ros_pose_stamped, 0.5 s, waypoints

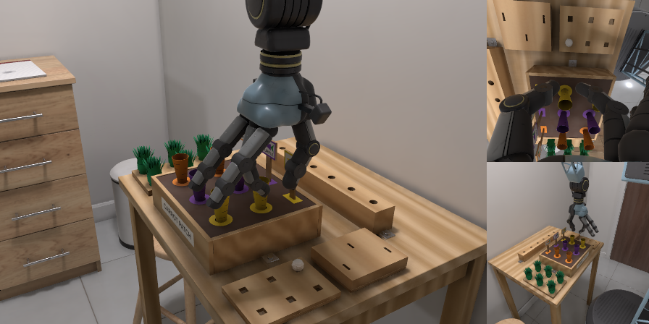R 466 98 143, 0 0 -100, -98 -21 0, 27, tips 0 -26 176, 30 124 157, 0 24 178, -30 125 157. Camera 217 -503 472, 28 87 -42, 95 -31 0
pose: {position: {x: 0.4662, y: 0.0981, z: 0.1431}, orientation: {x: 0.778, y: -0.628, z: -0.002, w: 0.000}}
gripper: {position: 0.0267}
thumb: {thumb_x: 0.0000, thumb_y: -0.0264, thumb_z: 0.1763}
index: {index_x: 0.0303, index_y: 0.1244, index_z: 0.1569}
middle: {middle_x: 0.0000, middle_y: 0.0236, middle_z: 0.1778}
ring: {ring_x: -0.0303, ring_y: 0.1249, ring_z: 0.1566}

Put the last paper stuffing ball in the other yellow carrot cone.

pose: {position: {x: 0.4791, y: 0.0330, z: 0.0737}, orientation: {x: 0.778, y: -0.628, z: 0.000, w: 0.001}}
gripper: {position: 0.0269}
thumb: {thumb_x: 0.0000, thumb_y: -0.0266, thumb_z: 0.1763}
index: {index_x: 0.0303, index_y: 0.1239, index_z: 0.1572}
middle: {middle_x: 0.0000, middle_y: 0.0237, middle_z: 0.1777}
ring: {ring_x: -0.0303, ring_y: 0.1250, ring_z: 0.1565}
